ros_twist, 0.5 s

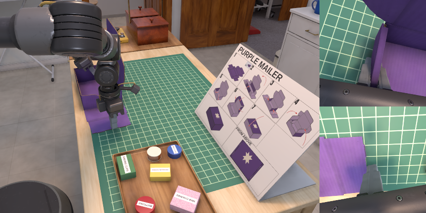R 484 -307 32, 0 0 -100, -3 -100 0, 0. L 559 81 23, 44 -7 -90, -16 -99 0, 9. Base. Camera 259 -1010 624, 41 70 -58, 86 -50 0

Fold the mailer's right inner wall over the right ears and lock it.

right_twist: {linear: {x: 0.001, y: 0.008, z: -0.031}, angular: {x: 0.00, y: 0.00, z: 0.00}}
right_gripper: {position: 0.000}
left_twist: {linear: {x: 0.000, y: 0.000, z: 0.000}, angular: {x: 0.00, y: 0.00, z: 0.00}}
left_gripper: {position: 0.000}
cmd_vel: {linear: {x: 0.000, y: 0.000}, angular: {z: 0.002}}
